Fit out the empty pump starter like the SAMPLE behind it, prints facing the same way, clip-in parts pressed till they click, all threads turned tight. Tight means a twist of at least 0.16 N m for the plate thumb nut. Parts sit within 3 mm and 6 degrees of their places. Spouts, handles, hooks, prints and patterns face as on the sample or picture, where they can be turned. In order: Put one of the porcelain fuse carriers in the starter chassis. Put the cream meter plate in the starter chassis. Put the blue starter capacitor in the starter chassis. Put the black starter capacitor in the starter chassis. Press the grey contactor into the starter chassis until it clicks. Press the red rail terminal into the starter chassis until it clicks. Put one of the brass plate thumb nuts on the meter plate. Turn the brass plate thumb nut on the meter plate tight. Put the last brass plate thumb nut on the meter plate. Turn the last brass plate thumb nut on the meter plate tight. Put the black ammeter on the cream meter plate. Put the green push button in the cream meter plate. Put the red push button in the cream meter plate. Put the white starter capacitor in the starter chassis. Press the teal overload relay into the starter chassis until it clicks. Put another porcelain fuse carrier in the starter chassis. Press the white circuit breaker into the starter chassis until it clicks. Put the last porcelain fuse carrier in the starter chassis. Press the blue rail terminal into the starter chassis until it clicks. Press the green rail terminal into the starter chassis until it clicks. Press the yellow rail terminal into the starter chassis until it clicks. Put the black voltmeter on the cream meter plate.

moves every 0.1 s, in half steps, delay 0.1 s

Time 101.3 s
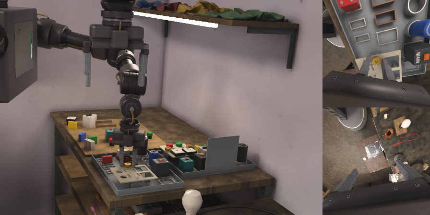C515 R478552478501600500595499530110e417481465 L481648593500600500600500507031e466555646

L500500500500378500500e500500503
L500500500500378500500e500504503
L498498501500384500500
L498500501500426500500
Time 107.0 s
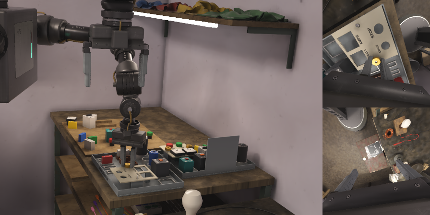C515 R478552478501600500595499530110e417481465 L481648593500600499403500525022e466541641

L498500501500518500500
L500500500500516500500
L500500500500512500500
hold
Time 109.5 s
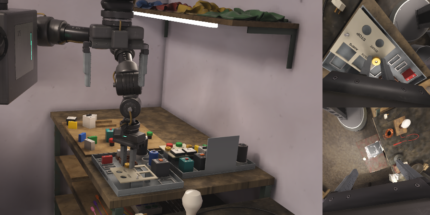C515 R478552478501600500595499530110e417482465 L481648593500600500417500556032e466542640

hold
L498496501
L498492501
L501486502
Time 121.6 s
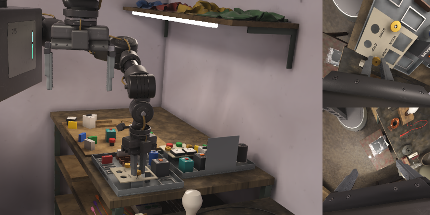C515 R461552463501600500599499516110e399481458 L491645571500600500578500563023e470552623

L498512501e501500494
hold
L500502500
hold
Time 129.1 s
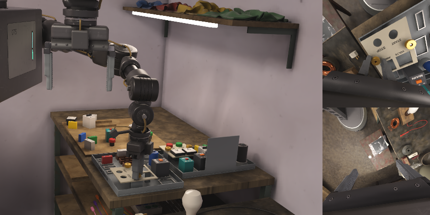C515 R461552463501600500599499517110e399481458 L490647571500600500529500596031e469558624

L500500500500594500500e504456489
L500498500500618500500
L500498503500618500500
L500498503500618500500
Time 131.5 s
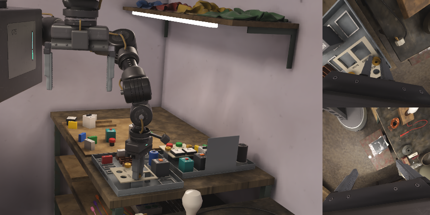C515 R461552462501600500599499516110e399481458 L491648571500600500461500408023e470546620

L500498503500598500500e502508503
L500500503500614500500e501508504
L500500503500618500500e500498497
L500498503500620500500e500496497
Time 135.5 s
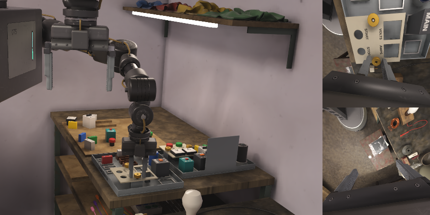C515 R461552463501600500599499517110e399481458 L490648571500600500599500513031e470555623

L500498500500380500500e498500501
L500498500500380500500e498502501
L498500501500386500500
L498500501500426500500
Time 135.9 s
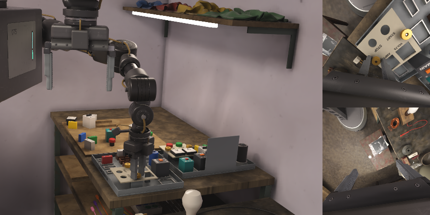C515 R461552463501600500599499517110e399481458 L490647571500600500547500588031e470555623

hold
hold
L501500502500500500500
hold
L500500500500526500488
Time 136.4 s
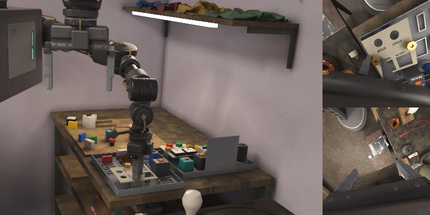C515 R461552463501600500599499517110e399481458 L490647571500600500526500597031e469557623

L500500500500570500500e502480493
L500500500500606500500
L498500501500620500500
L500500503500620500500
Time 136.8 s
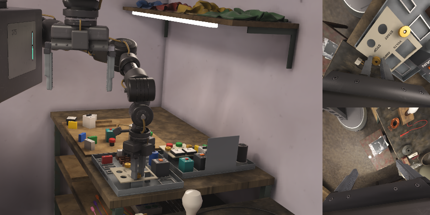C515 R461552462501600500599499517110e399481458 L490648571500600500571500570023e470554623

L500500503500620500500e500466490
L500500503500604500500
L500500503500572500500
L500500503501550502500
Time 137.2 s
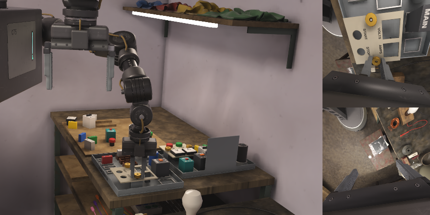C515 R461552463501600500599499516110e399481458 L490648571500600499600500502023e470548621

L500500503502540499500
L500500503502540499500e499502498
L500500503500540500500
L500500503500556500500e501504502
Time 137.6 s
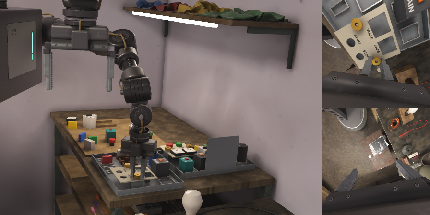C515 R461552462501600500599499516110e399481458 L490648571500600500596500472023e470546620

L500500503500586500500e502502499
L500500503500610500500
L500500503500618500500e500496497
L500500503500620500500e502504499
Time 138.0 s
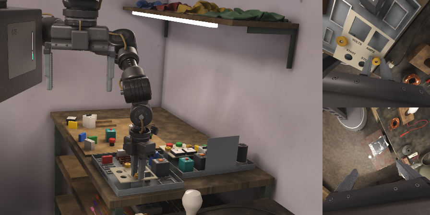C515 R461552462501600500599499517110e399481458 L490648571500600500562500421023e470546620

L500500503500620500500e501508502
L500500503500620500500e502506499
L500500503500620500500e500500497
L500500503500622500500e500498497
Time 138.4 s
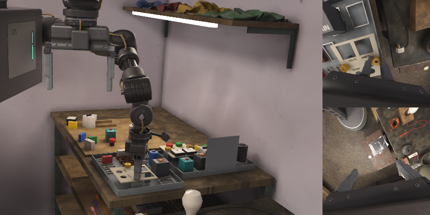C515 R461552463501600500599499517110e399481458 L490648571499600500482500402023e470547620

L500500503500620500500e499494498
L500500503500604500500e500502503
L500500503500572500500
L500500503500548500500
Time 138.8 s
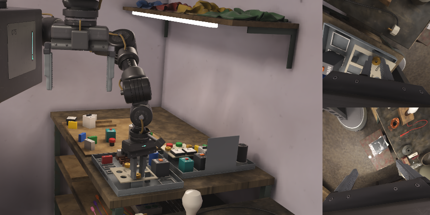C515 R461552462501600500599499517110e399481458 L490648571500600500419500442023e469546620

L500500503500542500500e500502503
L500500503500540500500
L500500503500538500500
L500500503500556500500e500498500
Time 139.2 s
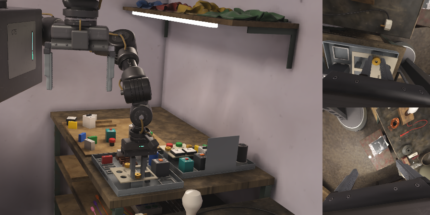C515 R461552462501600500599499516110e399481458 L490648571500600500405500469023e469547620

L500500503500586500500e501504502
L500500503500594500500e501506504
L500500503500572500500
L500500503500550500500
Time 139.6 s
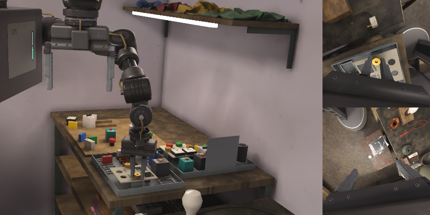C515 R461552462501600500599499516110e399481458 L490648571500600500403500522023e469547620

L500500503500542500500e501504502
L500500503500540500500
L500500503500540500500
L500500503500556500500e500498500
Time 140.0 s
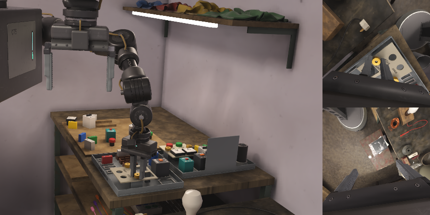C515 R461552462501600500599500517110e399481458 L490648571500600500414500550023e470547620

L500500503500586500500
L500500503500586500510
L500500503500554500508
L500500503500524500500
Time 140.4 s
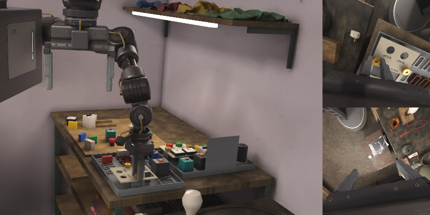C515 R461552462501600500599499517110e399481458 L490648571500600500450500587023e469544619

hold
L500498500
hold
hold
hold
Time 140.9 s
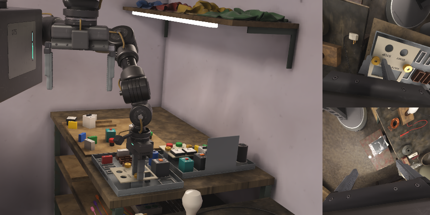C515 R461552463501600500599499517110e399481458 L490648571500600500455500589031e469543619

hold
L500500500500452500500
L500500500500404500500
L498500501500382500500
L501500502500382500500
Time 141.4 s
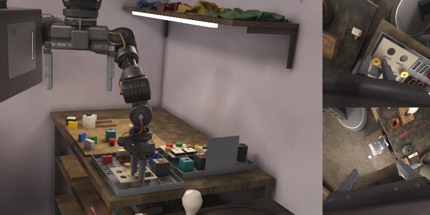C515 R461552463501600500599499517110e399481458 L490648571500600500429500570031e470546620

L500500500500378500500
L500500500500380500500
L498500501500378500500
L498500501500378500500e499520506
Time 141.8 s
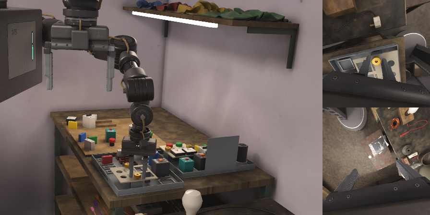C515 R461552463501600500599499517110e399481458 L491648571500600500400500494031e470552622

L500500500500378500500e500508497
L500500500500378500500e500502497
L500500500500378500500e500502497
L500498500500380500500e500500497
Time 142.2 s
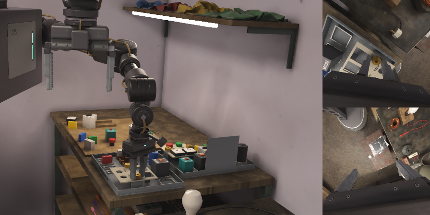C515 R461552463501600500599500517110e399481458 L490648571500600500440500420031e470555623

L500500500500378500500e498500501
L498500501500378500500e500500500
L498500501500378500500e500500500
L500500500501380502500e498498497
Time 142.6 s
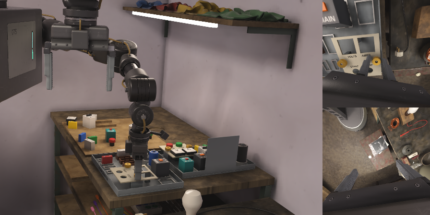C515 R461552463501600500599499516110e399481458 L490648571500600500520500402031e470555623

L500500500500378500500e500500497
L500500500500378500500e500502500
L500498500500378500500e500502500
L501498502500378500500e500496500
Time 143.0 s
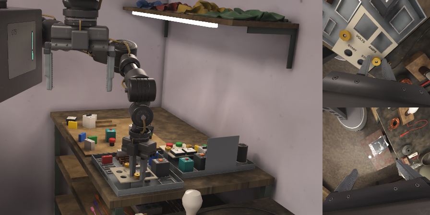C515 R461552463501600500599499517110e399481458 L490648571500600500587500450031e470555623

L498500501500378500500e502498499
L498500501500380500500e502502499
L500500500500380500500e498502501
L500500500500378500500e499500498
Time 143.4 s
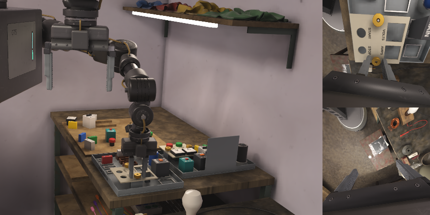C515 R461552463501600500599499517110e399481458 L490648571500600500594500533031e470555623

L500500500500378500500e498504501
L498500501500386500500
L500500500500428500500
L500500500500470500500
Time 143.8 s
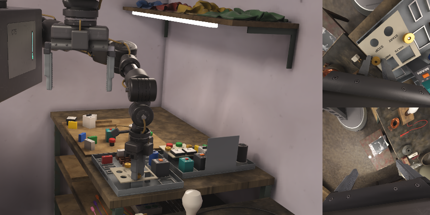C515 R461552463501600500599499517110e399481458 L490648571500600500538500592031e469556623

hold
hold
L498500501
L498500501500526500488
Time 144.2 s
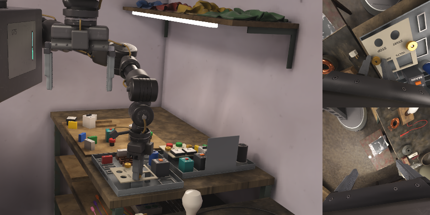C515 R461552463501600500599499517110e399481458 L490648571500600500525500597031e469557623

L501500502500570500500
L501500502500606500500e502470496
L501500502500618500500
L501500502500622500500
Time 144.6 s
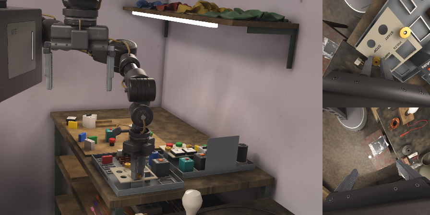C515 R461552463501600500599499516110e399481458 L490648571500600500570500571023e470555623

L500500500500620500500
L500500500500620500500e499466486
L500500500500620500500e499474486
L500500500500622500500e498486494
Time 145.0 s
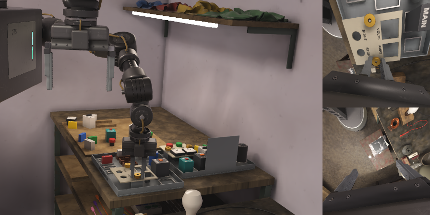C515 R461552463501600500599499517110e399481458 L490648571500600500600500494023e470549621

L500500500500618500500e497494500
L498500501500620500500e498498501
L498500501500620500500e498500501
L498500501500604500500e498500501
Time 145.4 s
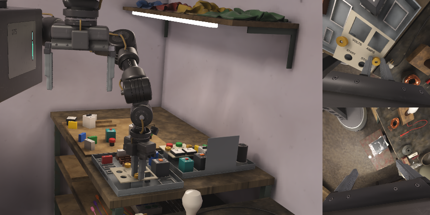C515 R461552462501600500599499516110e399481458 L491648571500600500570500429023e469547620

L498500501500574500500e500506503
L498500501500550500500
L498498501500540500500
L498500501500538500500e500500503
